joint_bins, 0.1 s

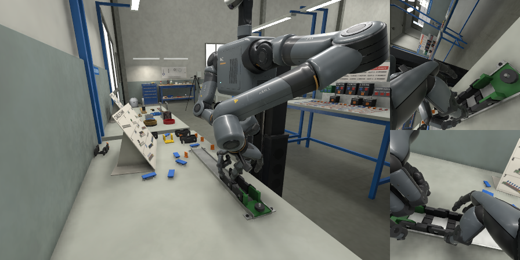R joints 28 -3 -101 93 -14 -89 130, 244 248 50, 2 41 -91, 98 -17 -6, 38, tips 16 10 124, 27 83 125, 6 45 64, -14 43 56. L joints -11 89 -21 123 115 -87 -156, 237 329 93, -3 -43 -90, 98 15 -10, 54, tips 17 1 123, 28 -94 125, 6 -44 75, -13 -40 66. Torso joints 787. Base. Camera 580 836 410, -30 -91 -27, -95 32 -3

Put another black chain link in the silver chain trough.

131 139 130 145 126 130 123 131 128 124 128 128 132 128 128 128 130 128 128 130 128 128 128 128 128 128 129 144 128 128 128 128 128 128 128 128 128 128 128 128 128 128 128 128
